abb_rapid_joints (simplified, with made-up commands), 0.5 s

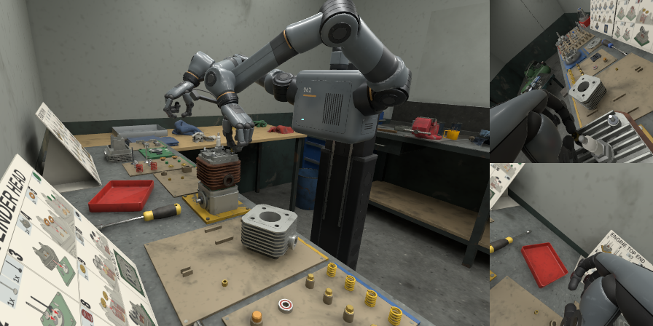R joints 61 109 -58 133 75 -57 58, 528 -327 237, 0 0 -100, 100 -10 0, 9, tips 17 28 107, 26 64 109, 6 43 74, -13 40 67. L joints 125 21 -110 90 122 -96 167, 510 -8 181, -1 0 -100, 2 -100 0, 0, tips 14 -37 107, 25 -53 108, 6 -45 63, -14 -43 56. Torso joints 669. Base. Camera 977 584 379, -62 -73 -29, -77 64 4
T_ROB_R: MoveAbsJ [61.2,108.8,-57.9,132.8,74.9,-57.4,57.8], v10, fine, tool0;
T_ROB_R: g_MoveTo 9.1;
T_ROB_R: Set_thumb [17.4,28.3,107.3];
T_ROB_R: Set_index [25.6,64.5,108.7];
T_ROB_R: Set_middle [5.6,43.3,74.4];
T_ROB_R: Set_ring [-13.1,40.2,66.6];
T_ROB_L: MoveAbsJ [124.7,20.7,-109.8,90.0,122.1,-95.6,167.0], v10, fine, tool0;
T_ROB_L: g_MoveTo 0.0;
T_ROB_L: Set_thumb [14.4,-37.3,106.5];
T_ROB_L: Set_index [24.5,-53.2,108.3];
T_ROB_L: Set_middle [5.6,-44.8,63.2];
T_ROB_L: Set_ring [-13.6,-43.1,56.3];
Set_torso [669.2];
Set_base [0.0,0.0,0.0];

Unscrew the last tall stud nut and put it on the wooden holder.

T_ROB_R: MoveAbsJ [61.3,108.7,-57.9,132.9,74.8,-57.5,58.0], v10, fine, tool0;
T_ROB_R: Set_thumb [17.5,27.4,107.3];
T_ROB_R: Set_index [25.7,64.4,108.8];
T_ROB_R: Set_middle [5.6,43.5,74.1];
T_ROB_R: Set_ring [-13.2,40.2,66.1];
T_ROB_L: MoveAbsJ [128.1,31.0,-112.2,111.0,98.7,-79.9,145.4], v200, fine, tool0;
T_ROB_L: g_MoveTo 7.4;
T_ROB_L: Set_thumb [17.8,-29.2,107.7];
T_ROB_L: Set_index [25.7,-64.0,109.1];
T_ROB_L: Set_middle [5.6,-43.4,73.4];
T_ROB_L: Set_ring [-13.5,-40.5,64.9];
Set_base [-0.1,0.0,0.0];
